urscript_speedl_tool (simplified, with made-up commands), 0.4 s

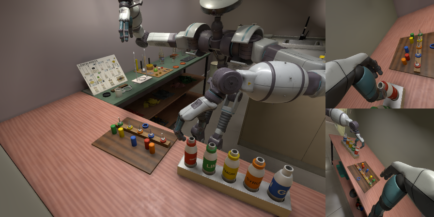R -228 161 1161, 0 100 0, -11 0 -99, 119, tips 21 -14 152, 30 130 154, 6 130 155. L 95 451 535, 1 100 0, 96 -1 26, 49, tips 21 -23 153, 34 -93 155, 9 -92 154. Base. Camera 677, -2 52 85, 100 4 0

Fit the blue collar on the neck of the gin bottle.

right: speedl(in_tool([0.000, 0.000, 0.000, 0.00, 0.00, 0.00]), a=5)
right: rq_move(0)
right: set_thumb([0.000, 0.000, 0.000])
right: set_index([0.000, 0.000, 0.000])
right: set_middle([0.000, 0.000, 0.000])
left: speedl(in_tool([0.182, -0.062, 0.027, 0.01, -0.01, 0.35]), a=5)
left: rq_move(150)
left: set_thumb([0.000, 0.000, 0.000])
left: set_index([0.000, 0.000, 0.000])
left: set_middle([0.000, 0.000, 0.000])
set_base([0.000, 0.000, 0.000])
